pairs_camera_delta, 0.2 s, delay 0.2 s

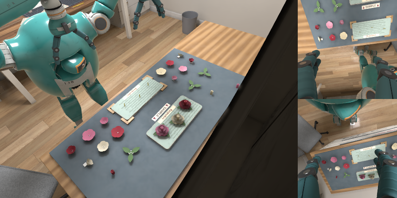R -289 -182 708, 7 64 77, 78 -52 36, 126, tips 0 -75 146, 12 74 147, -12 74 147. L 1 -353 800, 7 64 77, -78 52 -36, 126, tips 0 75 145, 12 -74 147, -12 -74 147. Base. Camera 715, -7 -64 -77

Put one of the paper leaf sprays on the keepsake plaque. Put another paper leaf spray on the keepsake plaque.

R: position x=+0 y=+0 z=+0 | L: position x=+0 y=+0 z=+0 | base forward=+3 left=+69 turn_left=+0.6
